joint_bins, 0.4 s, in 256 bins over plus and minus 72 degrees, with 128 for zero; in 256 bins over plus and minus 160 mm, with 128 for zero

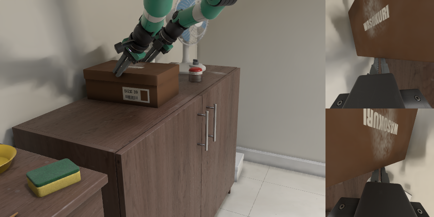R joints 29 5 70 35 -40 -143, 416 -327 116, 71 3 -71, 71 5 71, 5. L joints -51 23 45 -46 -40 -14, 392 -110 125, 70 -14 -70, -71 0 -71, 7. Torso joints 484. Base. Camera -295 763 371, 47 -82 -33, -87 -49 -3

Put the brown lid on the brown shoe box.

129 128 131 126 127 131 26 128 126 132 130 124 125 27 128 128 128 128
